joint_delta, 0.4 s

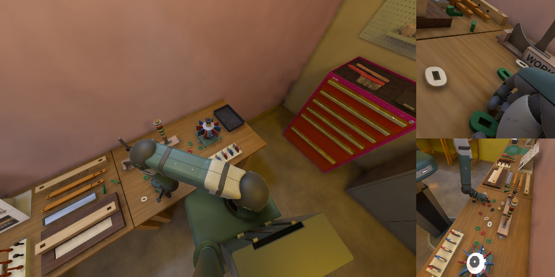R joints -52 78 109 -47 25, 323 384 3, -14 23 -96, 85 53 0, 23, tips 16 21 106, 17 73 107, 6 43 74. Torso joints 780. Base. Camera 5 150 978, 51 -18 -84, -33 -94 0

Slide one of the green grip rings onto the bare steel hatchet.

R500511491499501491t501505500i501491500m500500500 B500500500
